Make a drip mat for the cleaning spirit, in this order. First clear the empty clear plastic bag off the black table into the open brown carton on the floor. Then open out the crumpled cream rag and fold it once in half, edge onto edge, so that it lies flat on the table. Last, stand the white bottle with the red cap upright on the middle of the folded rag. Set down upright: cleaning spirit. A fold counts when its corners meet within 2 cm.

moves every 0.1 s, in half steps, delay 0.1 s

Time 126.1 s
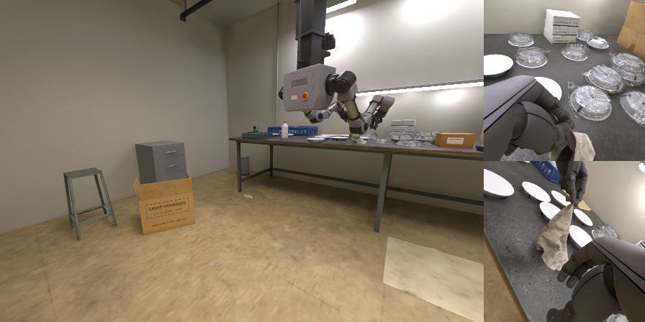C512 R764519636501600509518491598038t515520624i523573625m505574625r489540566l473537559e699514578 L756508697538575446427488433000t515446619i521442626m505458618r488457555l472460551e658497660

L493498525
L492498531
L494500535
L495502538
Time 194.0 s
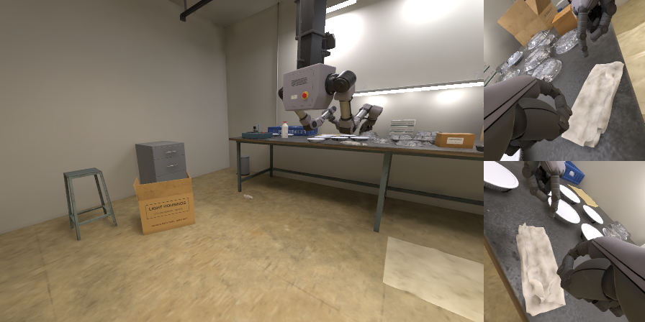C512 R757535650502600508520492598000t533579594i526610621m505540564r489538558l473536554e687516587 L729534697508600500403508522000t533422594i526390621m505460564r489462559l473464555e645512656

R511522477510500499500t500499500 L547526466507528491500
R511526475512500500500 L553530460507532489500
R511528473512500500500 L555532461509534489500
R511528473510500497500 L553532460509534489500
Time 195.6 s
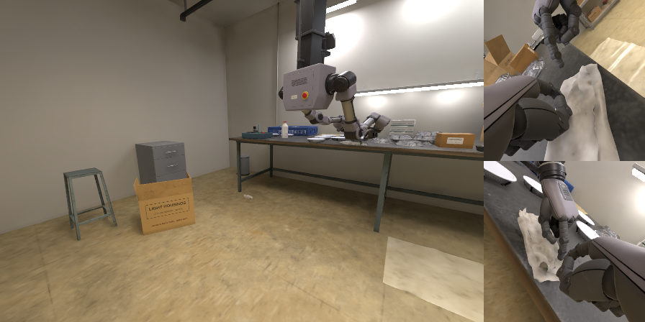C512 R761548641503597523519477595000t533578594i526610621m505540564r489538558l473536554e687523571 L753556681523597503424516563000t533422594i526390621m505460564r489462559l473464555e657498658

hold
L500502500
L500506500
L500506500
L500506500
L503506504
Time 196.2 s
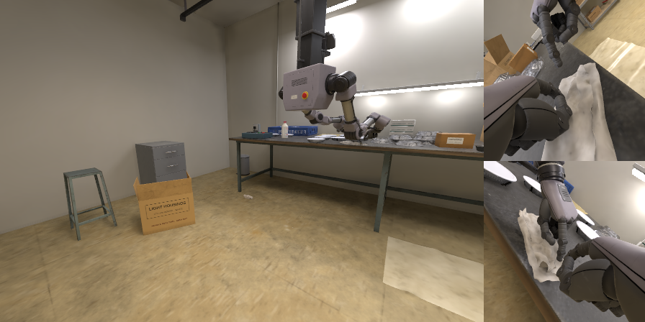C512 R761548641503597523519477595000t533578594i526610621m505540564r489538558l473536554e687523571 L753557681523597503424516563000t533422594i526390621m505460564r489462559l473464555e657498658

L507506507
L509506509
L511506509
L509504509
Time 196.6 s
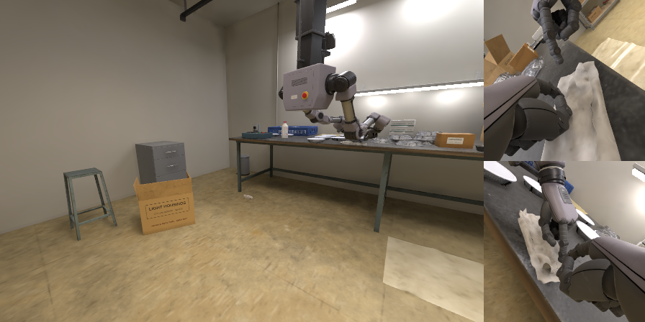C512 R761548641503597523519477595000t533578594i526610621m505540564r489538558l473536554e687523571 L754557682523597503424516563000t533422594i527388620m505460564r489462559l473464555e659493661

L509504509i500503502
Li500504502
Li499505502
Li499506502
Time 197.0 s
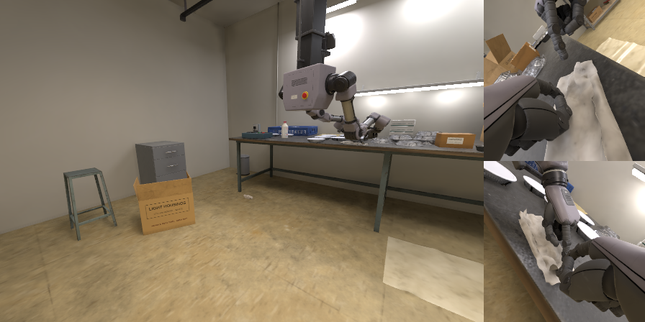C512 R761548642503597523519477595000t533578594i526610621m505540564r489538558l473536554e687523571 L756557684524597503424517563000t533422594i527387620m505460564r489462559l473464555e661489663

hold
R500500502 Li499506502
R503504510 Li499506502
R506510519 Li499507502
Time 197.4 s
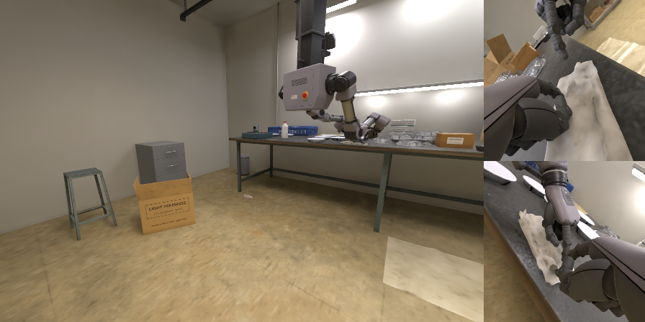C512 R761548642503597523519477595000t533578594i526610621m505540564r489538558l473536554e687523571 L756557683524597503424517563000t533422594i527388621m505460564r489462559l473464555e661489663

R507516527
R508522529
R505530521 Li499506503
R499532506 Li499507503
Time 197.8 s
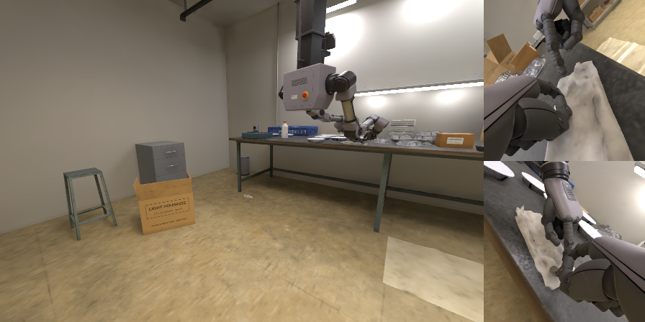C512 R763552647503597523519477595000t533578594i526610621m505540564r489538558l473536554e689521575 L756557684524597503424517563000t533422594i527389621m505460564r489462559l473464555e661489663

R495524493
R494514487
R494506485
R492504483
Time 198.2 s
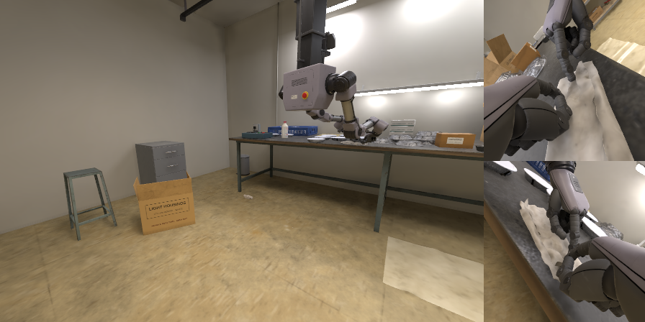C512 R762557646503597523519477595000t533578594i526610621m505540564r489538558l473536554e688522575 L756557683524597503424517563000t533422594i526390621m505460564r489462559l473464555e661489663

R490502481
R492502483
R492502483
R492504485
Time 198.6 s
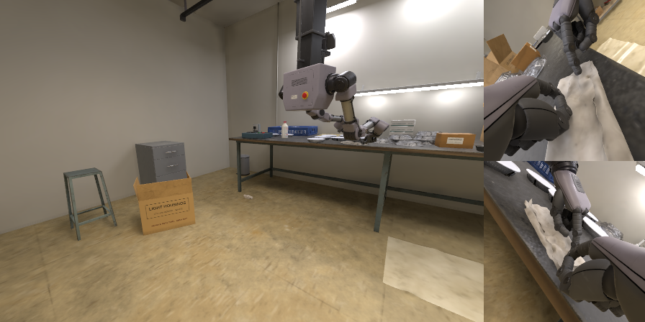C512 R761557642503597523519477595000t533578594i526610621m505540564r489538558l473536554e686524571 L756557683524597502424517563000t533422594i526390621m505460564r489462559l473464555e661489663

R492502485
R492502485
R492502483 Li499507502
R492502483
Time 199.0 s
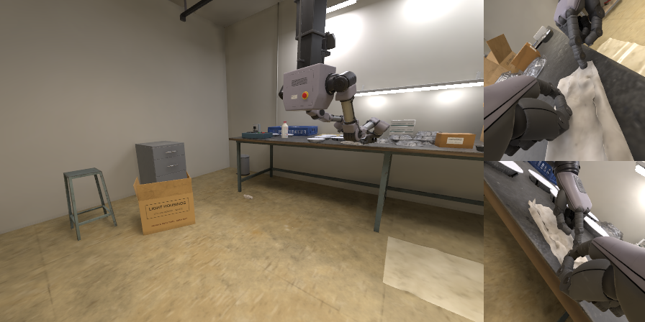C512 R759558638503597523519477595000t533578594i526610621m505540564r489538558l473536554e684526567 L756557683524597502424517563000t533422594i526390621m505460564r489462559l473464555e661489663

R492502485
R492500485
R494492485
R494482483
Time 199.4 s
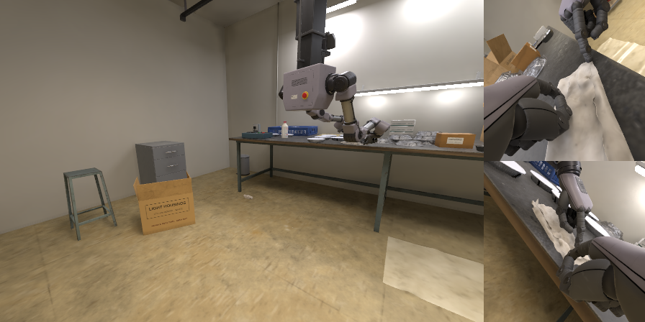C512 R758557635503597523519477595000t533578594i526610621m505540564r489538558l473536554e683527564 L756557683524597503424517563000t533422594i526390621m505460564r489462559l473464555e661489663

R496470483
R498460482
R502462486
R499472490
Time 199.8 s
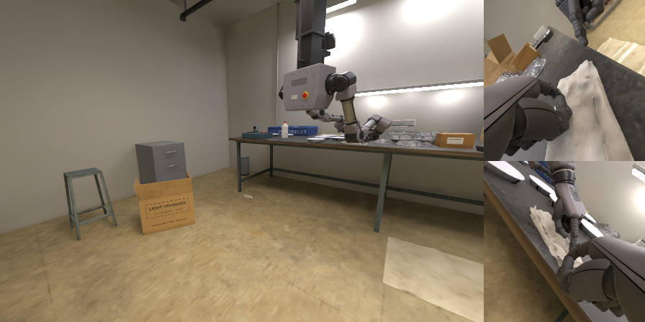C512 R758550631504597523519477595000t533578594i526610621m505540564r489538558l473536554e684527561 L756557683524597503424517563000t533422594i526390621m505460564r489462559l473464555e661489663

R499486496
hold
hold
hold
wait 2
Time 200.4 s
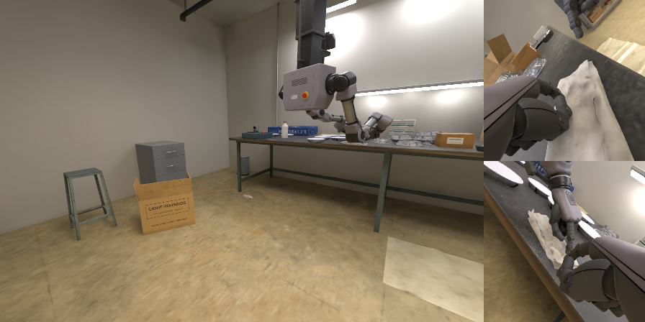C512 R758548631503597523519477595000t533578594i526610621m505540564r489538558l473536554e685527561 L756557683524597503424517563000t533422594i526390621m505460564r489462559l473464555e661489663

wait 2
R499504520 Li499506502
R503510541
R506516563
R509520574
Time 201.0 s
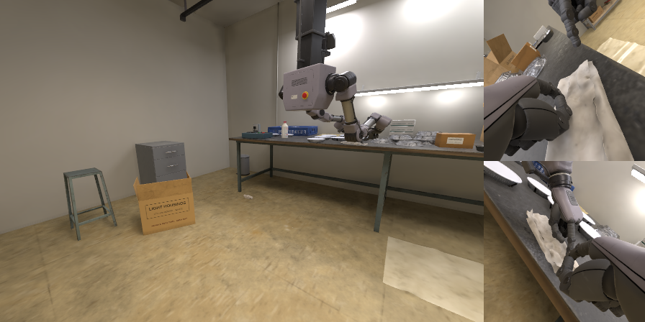C512 R759550638503597523519477595000t533578594i526610621m505540564r489538558l473536554e685525568 L756557683524597503424517563000t533422594i526390621m505460564r489462559l473464555e661489663

R506524567
R502530549
R499532524
R499528506
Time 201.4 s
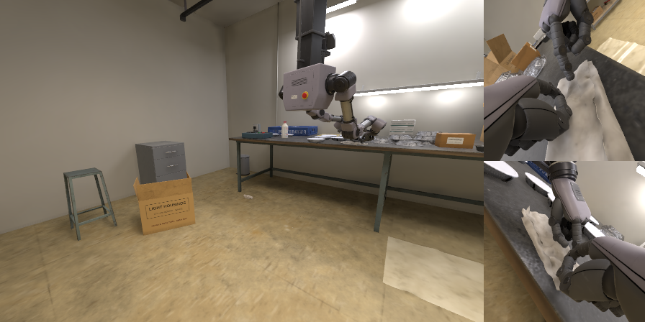C512 R760556649503597523519477595000t533578594i526610621m505540564r489538558l473536554e685522577 L756557684524597503424517563000t533422594i526390621m505460564r489462559l473464555e661489663

R497518492
R496510483
R499502480 Li499505502
R499502480
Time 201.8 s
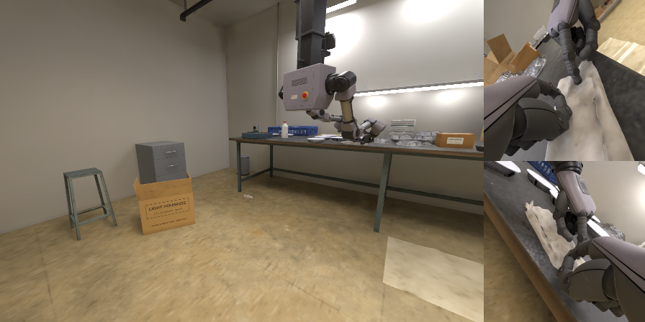C512 R759558647503597523519477595000t533578594i526610621m505540564r489538558l473536554e685523575 L756557684524597503424517563000t533422594i526390621m505460564r489462559l473464555e661489663

R497502477
R497500479
R499500480
R500502482
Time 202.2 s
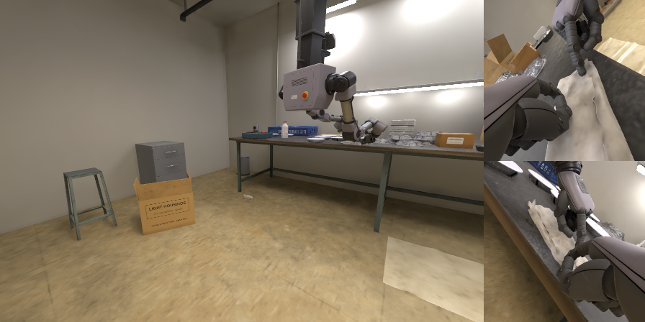C512 R759558642503597523519477595000t533578594i526610621m505540564r489538558l473536554e684525571 L756557684524597503424517563000t533422594i526390621m505460564r489462559l473464555e661489663

R498502482
R498500482
R499500480
R499502480
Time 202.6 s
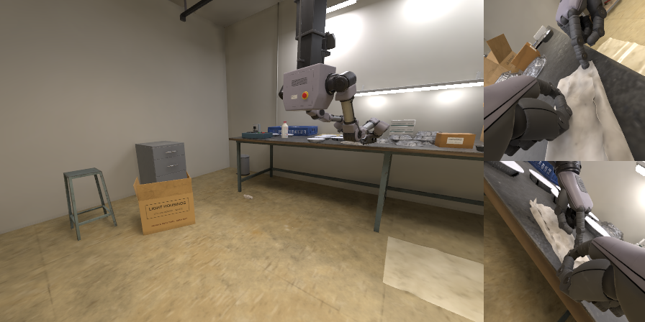C512 R759558638503597523519477595000t533578594i526610621m505540564r489538558l473536554e684526567 L756557684524597503424517563000t533422594i526390621m505460564r489462559l473464555e661489663

R498502482
R500500482
R504492480
R511482479
